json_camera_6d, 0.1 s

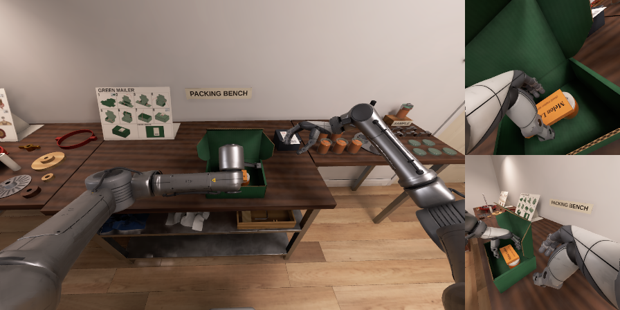R 243 -33 665, -54 77 33, -56 -63 54, 48, tips 14 21 134, 25 84 135, 6 86 135, -11 86 132. L 11 77 729, 0 71 70, 1 70 -71, 80, tips 11 -2 134, 25 -99 136, 7 -97 136, -12 -99 131. Base. Camera 1386, 0 -75 -66
{"right": {"position": [0.243, -0.033, 0.665], "rotation": [-0.624, -0.106, -0.774, -0.563, -0.626, 0.540], "gripper": 0.048, "thumb": [0.014, 0.021, 0.134], "index": [0.025, 0.084, 0.135], "middle": [0.006, 0.086, 0.135], "ring": [-0.011, 0.086, 0.132]}, "left": {"position": [0.011, 0.077, 0.729], "rotation": [1.000, -0.007, 0.011, 0.013, 0.702, -0.712], "gripper": 0.080, "thumb": [0.011, -0.002, 0.134], "index": [0.025, -0.099, 0.136], "middle": [0.007, -0.097, 0.136], "ring": [-0.012, -0.099, 0.131]}, "base": [0.000, 0.000, 0.000]}

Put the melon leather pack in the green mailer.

{"right": {"position": [0.227, -0.045, 0.663], "rotation": [-0.514, -0.217, -0.830, -0.566, -0.642, 0.518], "gripper": 0.054, "thumb": [0.013, 0.015, 0.134], "index": [0.025, 0.086, 0.136], "middle": [0.007, 0.086, 0.135], "ring": [-0.011, 0.086, 0.132]}, "left": {"position": [0.011, 0.058, 0.710], "rotation": [1.000, -0.007, 0.011, 0.013, 0.702, -0.712], "gripper": 0.087, "thumb": [0.011, 0.000, 0.134], "index": [0.025, -0.102, 0.136], "middle": [0.007, -0.102, 0.136], "ring": [-0.012, -0.103, 0.131]}, "base": [0.000, 0.000, 0.000]}
